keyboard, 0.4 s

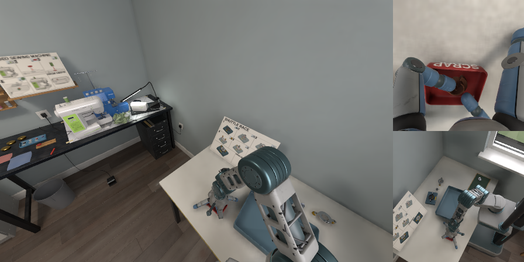R 113 814 336, -1 99 12, -15 -12 98, 20, tips 0 -20 128, 123 0 139, 0 20 127, -123 0 139. Base. Camera 1565, 0 62 78, 100 0 0

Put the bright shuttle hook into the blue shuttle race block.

> r7 k1 x1 index 1 0 -1
